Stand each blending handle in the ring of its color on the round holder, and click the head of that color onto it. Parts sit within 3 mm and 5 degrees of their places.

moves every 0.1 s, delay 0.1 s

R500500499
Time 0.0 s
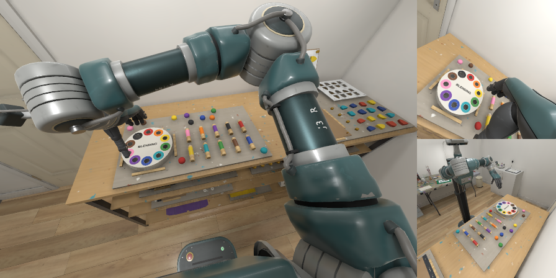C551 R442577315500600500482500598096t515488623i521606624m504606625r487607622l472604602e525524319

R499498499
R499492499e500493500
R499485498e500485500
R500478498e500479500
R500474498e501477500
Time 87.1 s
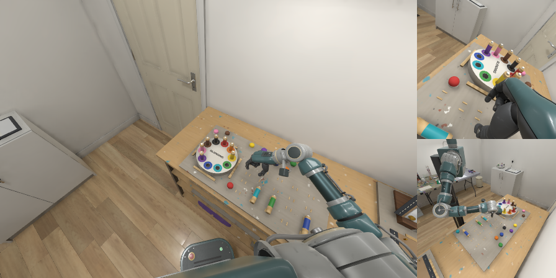C551 R556657325488598483418499557030t515516624i515577626m506544574r490541566l478539559e601610244

R547514459479499514500
R541512463481499512500
R530509472485499509500
R520507480489500506500
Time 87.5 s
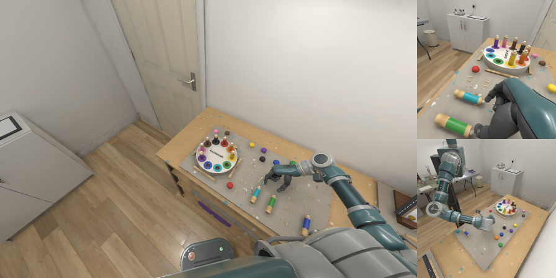C551 R574661309470586458418499557030t515516624i515577626m506544574r490541566l478539559e605606238

R509504489494500503500
hold
hold
R499500499
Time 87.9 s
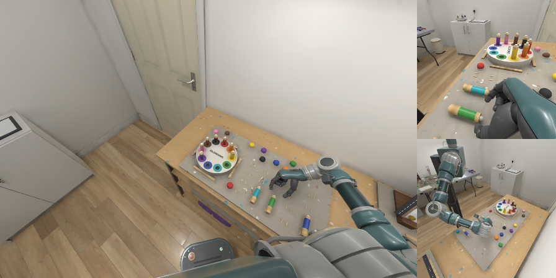C551 R578662305466581452418500557030t515516624i515577626m506544574r490541566l478539559e605605238

R499501498t501503500i500497500
R496508494t501509500i500491500
R492516490t500512500i500488500
R490520487t500511500i500487500
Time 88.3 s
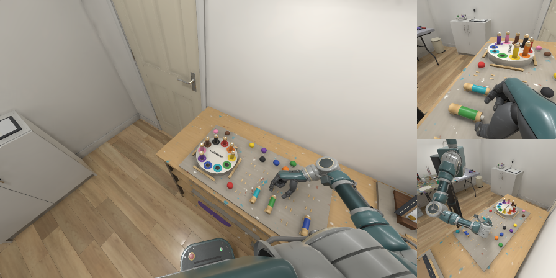C551 R578665304467581452418500557021t515521624i515572626m506544574r490541566l478539559e605606238

R491519488t500510500i500494500
R493513491t500503500i500494500
R496506495t500503500
R498502498t500503499i501493498
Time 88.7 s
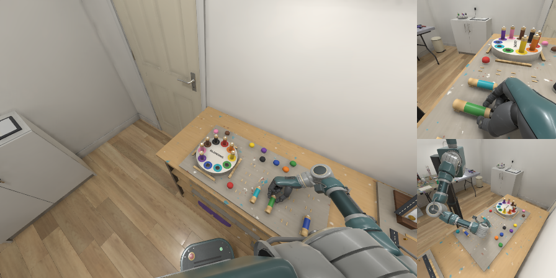C551 R575671300467581452418500557009t515530625i515563626m506544574r490541566l478539559e603609235

Rt501509497i502488496m500500497r500500497l501500498
Rt501515495i502485494
R499499499501500500500t501510497i502490497m500500497r500500497l501501497
R499489498504500497500t501506498i501495498m500500497r500500497
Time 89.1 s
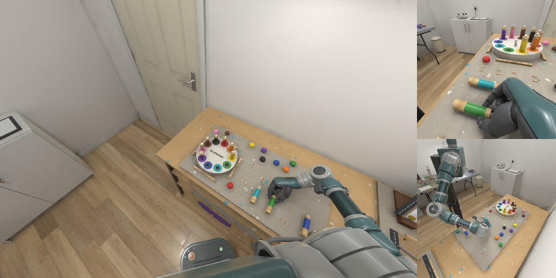C551 R575672300467581452418500557008t515530624i515561625m506544571r490541563l479539557e603609235

R497478498509500494500m500500497l500500498
R493467501515500489500m500500497r500500497l500500498
R487463504519500487500m500500497l500500498
R477466511522500485500
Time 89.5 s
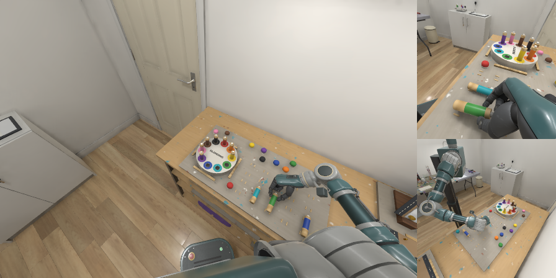C551 R573662301476591465418501557009t515529624i516562625m506544568r490541560l479540554e604605228

R468474518523500484500m500500498r500501498l500501499
R460480525524500483500t501507499i501493499l500501499
R456485528524500483500t501509498i501491498m500501498l500501499
R454487530525500484500t501510498i501490498r500501498l500501498e487519509
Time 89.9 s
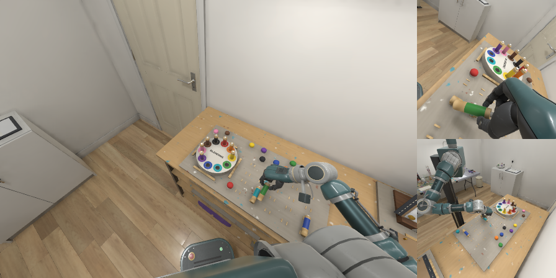C551 R561653310499600497418501557009t515530624i516562626m506544565r490541558l478541553e604603222

R454487530525500484500t501511497i502488496m500501498e480528513
R454487530525500483500t501513497i502487496e472535516
R455488530525500483500t501514496i502486495r499501499e464538517
R455489530525500483500e456539516
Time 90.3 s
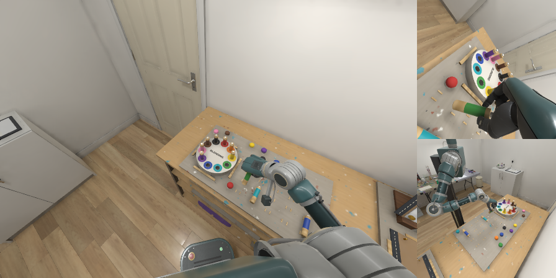C551 R543648323522593530418501557009t515530624i516561626m506545563r490542557l478542551e596614227

R456490529524500484500e451537514
R459491527523500484500
R466495523521500486500
R478505515516500489500
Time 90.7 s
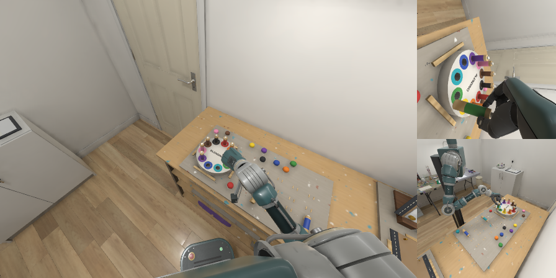C551 R527643336541571558418500557009t515530624i515561625m506545563r489543556l478542551e577630233

R489513506511500493500
R497511501506500496500
R499505499t501510497i501491497
Rt501506499i501495499
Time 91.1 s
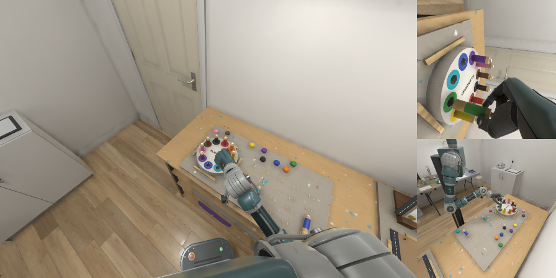C551 R523646340547559566418500557009t515530624i515561625m506545563r489543556l478542551e568633231

R499500499m500499501r500500501
Rl501499501
R499501499499499501500i501493498
R498504499498499501500
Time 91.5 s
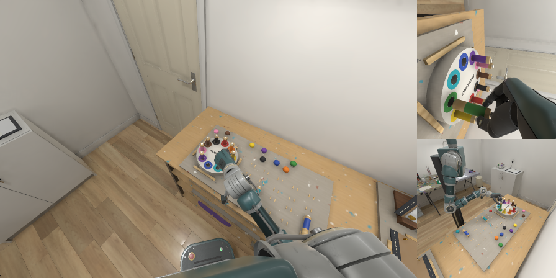C551 R523647339546559566418500557009t516530624i516562626m506544564r490543557l478541552e568633230

R499508499498500501500
R499512499
R499515499
R499516499
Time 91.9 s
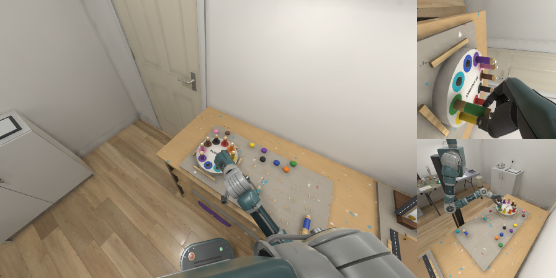C551 R523651339545561565418500557009t516529625i516562626m506544564r490543557l478541552e568633230

R499514499
R499510499
R499505499
R499502499
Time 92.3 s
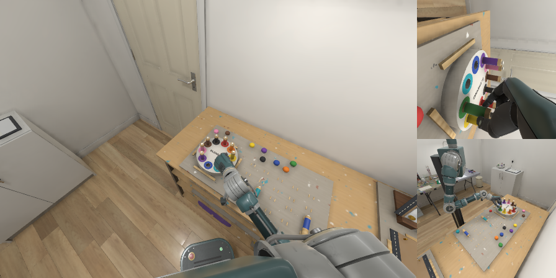C551 R523656339545561565418500557009t516529625i516562626m506544564r490543557l478541552e567633229

hold
hold
Rt500505499i500495499m500500501
Rt500502500i500498500
R500501499t500499500i500501500m500500499
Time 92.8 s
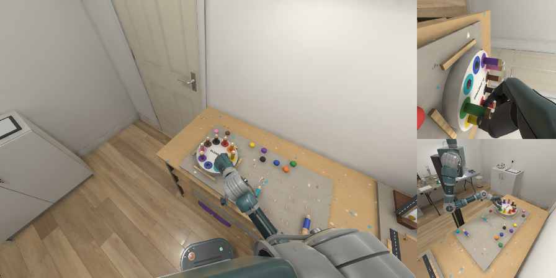C551 R523656339545561565418500557009t515529625i515562626m506544564r490543557l478541552e567633229

R500499500499500500500t500499500m500500499
R500491500496500502500t500498500i500502500
R500480501492500506500t501497500i500502500
R501470501486500510500t500495500i500506500m500500502r500499501l500500501
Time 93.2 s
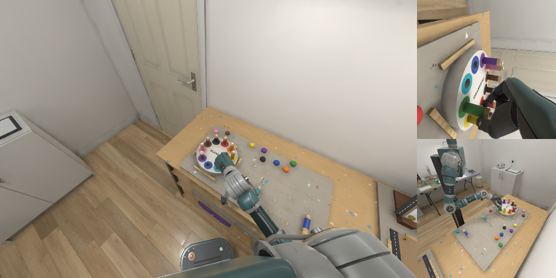C551 R523654339544564563418501557012t515527625i515564626m506544564r490543557l478541552e568633230

R504465500481500513500t500490500i500511500m500498504r500498504
R509468497478500515500t500491500i500511500m500499506r500499504l500498505
R514477494476500516500m500500506
R521491490476500516500i500503499m500501506r500500502l500500503
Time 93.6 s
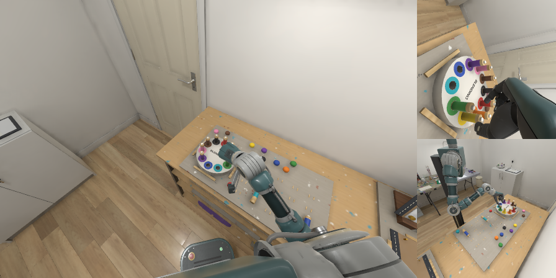C551 R525642338530585543418500557027t515518625i515576626m506543569r490541561l478539555e575631243

R528503486476500517500r500500502l501500502e521488502
R533514482476500517500r500500502e520488491
R536520481475500517500m500500501r500500502l501500502e518489488
R537523481476500516500r500500502e515490490
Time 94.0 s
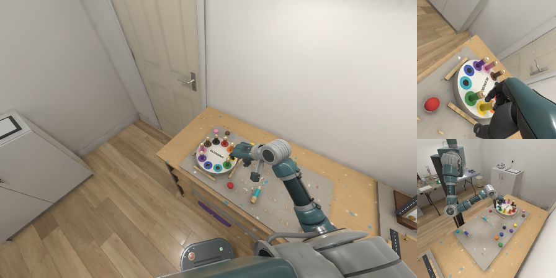C551 R536645331508599511418500557029t515516625i515577625m506544574r490541564l479539558e583626246

R537523481476500517500l500500501
R537524481476500517500r500499501
R536524481476500516500r500499501
R533523482478500515500
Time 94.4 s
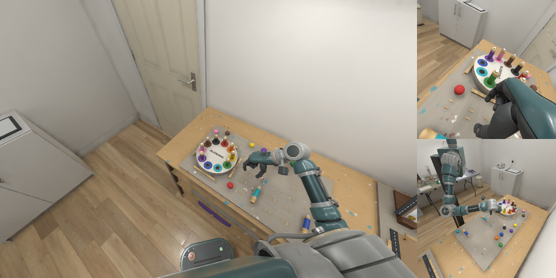C551 R551655323484596477418500557029t515516625i515577625m506543574r490541565l478539559e589622243

R529520484481500513500
R523515488485500510500
R515510492490500506500
R507505495495500503500
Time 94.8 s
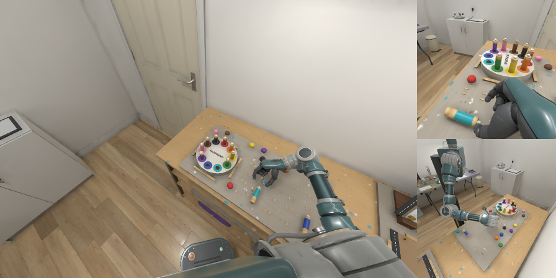C551 R562662316467583454418500557029t515516625i515577625m506543574r490540566l478539559e591620246

hold
hold
hold
R495508494t500506499i500495500
R492517488t500512499i500490500
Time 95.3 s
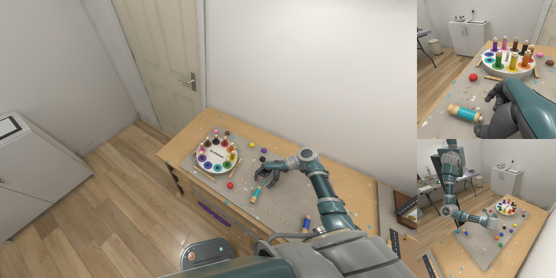C551 R563663316466581452418500557029t515516625i515577625m506543574r490540566l478539559e591620247

R490521485t500512500i500489501
R491518487t500510500i500489500
R494512491i500495500
R496507494t500504499i500494498
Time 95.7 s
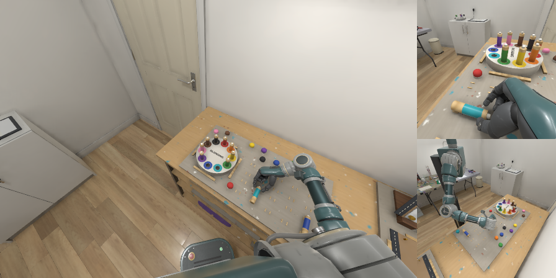C551 R560670311466581452418500557011t516529624i515565626m506543574r490540566l478539559e589622243

Rt500508497i501490497m500500497r500500497l500500498
Rt501513496i502486495l501500497
Ri502487496m500500497r500500497
R499499499m500500497r500500497l501501497
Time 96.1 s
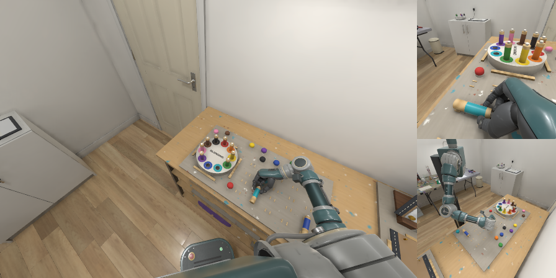C551 R559672310466581452418500557007t516531624i515562625m507544572r490540564l478539558e588623242

R499491498504500497500m500500497
R498480498509500493500m500500497r500500497l500501498
R495469498515500489500m500500497r500501497l500500498e505495477
R490464500519500487500
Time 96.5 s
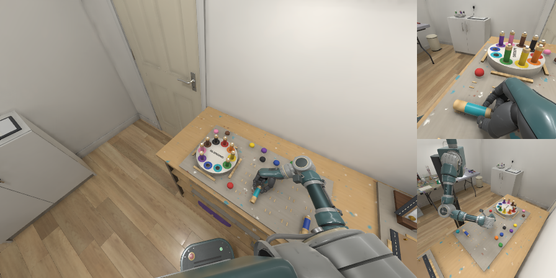C551 R559667310472587459418501557007t516531624i515562625m507544568r490540560l479540554e590621236

R481466504522500485500m500500497r500501497l500501498
R472472509524500484500
R463479513524500483500m500500497r500501498l500501498
R457483516524500483500
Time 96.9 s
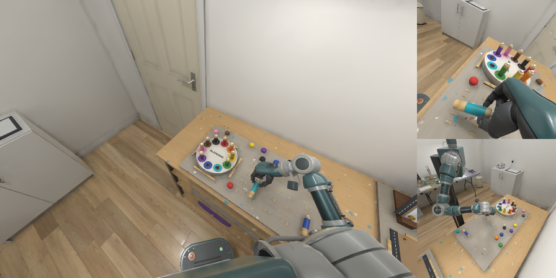C551 R553656313490598484418501557007t516531624i515562625m507544565r490541557l478541552e589621230

R455485518524500484500e479515501
R455487518524500484500m500501499r500502499e472519503
R455487518525500484500e468520504
R456487518525500483500e464519504
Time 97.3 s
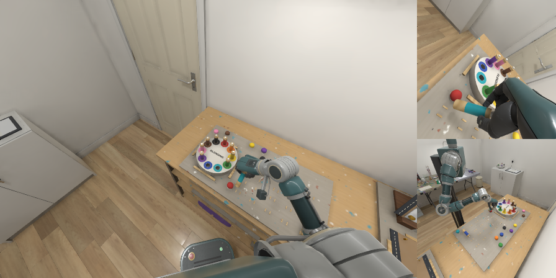C551 R537650321513598518418501557008t516531624i515562625m507544563r490542556l478541551e581627230

R457488518525500483500e460518503
R457488518524500483500e458516501
R461491516523500484500e460513498
R467495514520500486500e468509495
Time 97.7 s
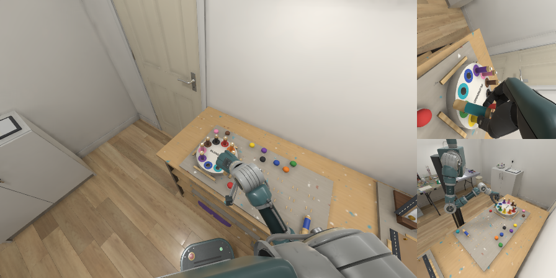C551 R520644330535580549418500557008t516531624i515562625m507545562r490543555l478541551e565634232

R479505508516500489500e487503495
R490513503511500493500e504498496
R497512500506500496500e509497497
Re505499499
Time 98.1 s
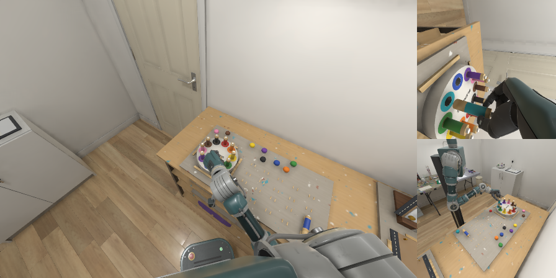C551 R511645335546561565418500557008t516531624i515562625m507545562r490543555l478541551e558636230

R499500499
hold
hold
R500502499
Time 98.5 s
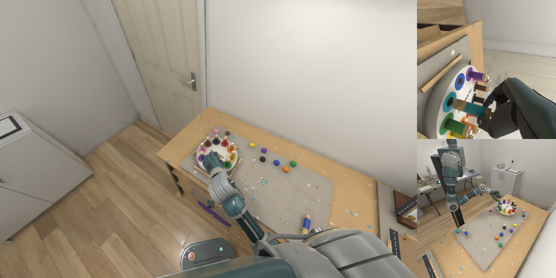C551 R510646335547559566418500557008t516531624i515562625m507545562r490543555l478541551e559636230

R499505498
R499509498501500501500
R499513498
R499516499500500500500
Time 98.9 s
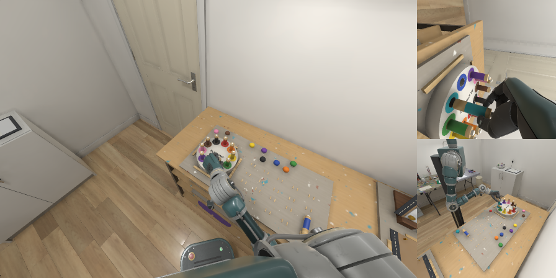C551 R510648335546559566418500557008t516531624i515562625m507545562r490543555l478541551e559636229

R499517499
R499514500
R499511499
R499506499
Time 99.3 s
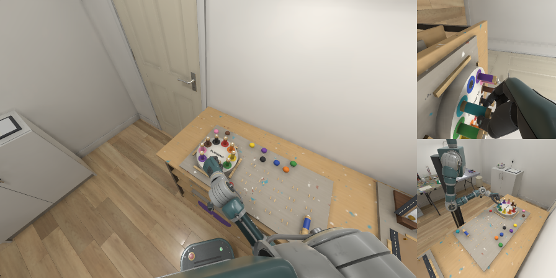C551 R511655335546559566418500557008t516531624i515562625m507545562r490543555l478541551e559636227

hold
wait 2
Rt500507498i501494498
R499500499t499500500i500499500
Rt500499500i500501500
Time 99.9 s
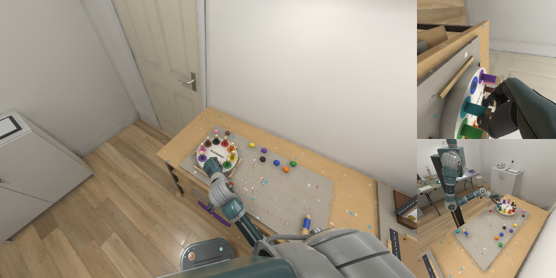C551 R511656335546559566418500557008t516530624i515562625m507545562r490543555l478541551e559636226

R499498499t500498500i500501500
R500486500496500502500t500498500i500502500
R503472499492500506500t500497500i500503500
R514461495486500510500t500492500i500509500m500499504r500498504l500500502
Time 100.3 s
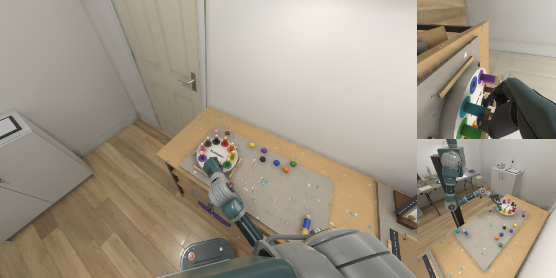C551 R511655335546561565418500557012t515528624i515564625m507545562r490543555l478541551e559636228

R527460488480500513500t500489500i500511500m500499506l500499503
R543474479478499515500i500509500m499500507r500498507l501498506
R556492472478499515500m499500506r500500504l500499504
R563506467479500514500m500500505r500500504l500500503e560464471
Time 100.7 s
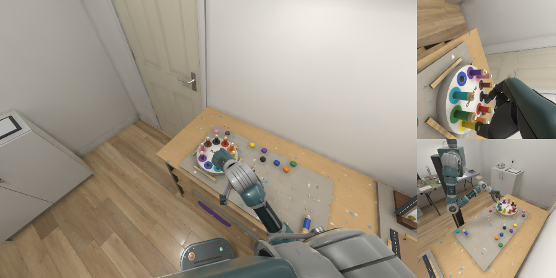C551 R521641330533581548418500557027t515518624i515575625m507544568r490541560l478540554e571633235

R564512467480500513500m500500504l500500502e551459463
R562515468480500513500r500500502e542458462
R562516469480501513500m500500501l501500502e534459466
R562516469480501513500r500499501e524465472
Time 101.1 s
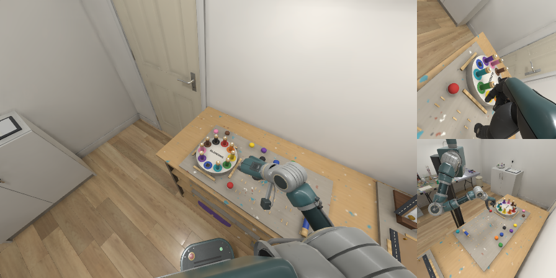C551 R546646316515596522417500556029t515516624i515577625m506544574r490541564l478540558e592617222

R563516469481500513500r500499501e517472479
R563515469481500513500l500499501e513479488
R562516469481500513500
R562516470480500513500
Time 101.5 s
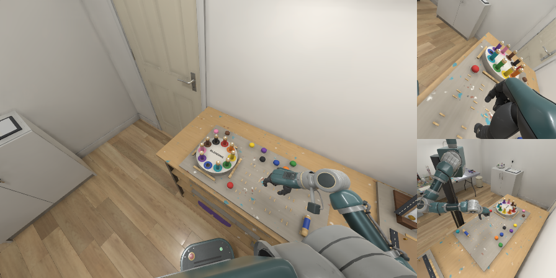C551 R571652303497600496418500557029t515516624i515577625m506544574r490540565l479539559e600604213

R561517470480500513500
R557516472482500512500
R551515474484499511500
R539512480487499508500
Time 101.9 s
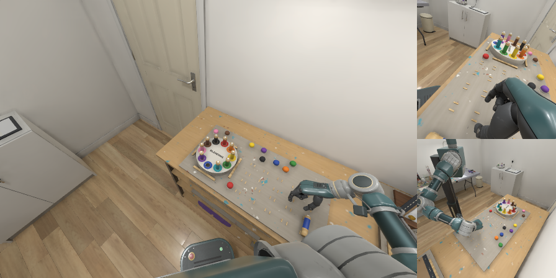C551 R596659290478593470418499557029t515516624i515577625m506544574r490540566l479539560e605599216

R527508486490499505500
R513504492
R503501497498500500500
hold
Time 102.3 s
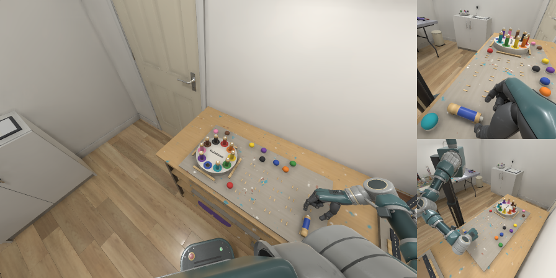C551 R608662283470586458418499557029t515516624i515577625m506544574r490540566l479539560e608597223

hold
hold
hold
R498501500
R498501501
